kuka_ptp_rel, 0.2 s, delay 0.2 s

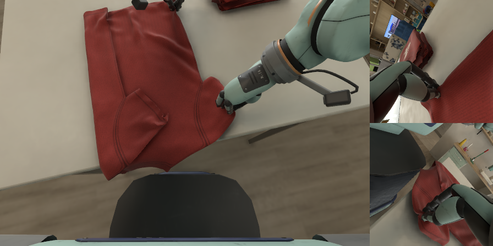R joints 120 79 -99 138 130 -46 -24, 362 -99 44, -1 -2 -100, -26 97 -2, 0, tips 12 31 105, 18 42 106, 4 41 105. L joints 131 43 -124 83 -47 19 142, 664 25 28, 21 4 -98, -38 92 -5, 0, tips 12 -32 105, 18 -43 106, 4 -43 106. Torso joints 96. Base. Head 0 54. Camera 235 -1 375, 27 0 -96, 0 -100 0

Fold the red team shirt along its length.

R: PTP_REL {A1 2.20, A2 -1.70, A3 0.52, A4 -0.62, A5 1.46, A6 -1.22, A7 2.99}
L: PTP_REL {A1 -0.40, A2 1.80, A3 0.99, A4 1.24, A5 0.01, A6 -0.43, A7 -1.18}
L: GRIP(0.2)
